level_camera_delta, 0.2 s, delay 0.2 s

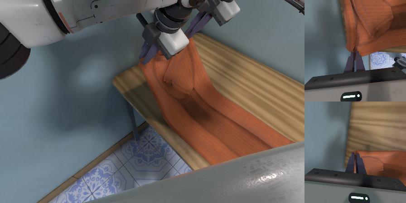R 147 294 537, -33 88 36, 59 48 -65, 7. L -24 293 380, -33 87 37, 59 49 -64, 7. Base. Head -14 54. Camera 1316, 0 81 58, 100 0 0

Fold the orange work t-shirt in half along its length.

R499468501510500508499 L499468500509500509499 B500500500
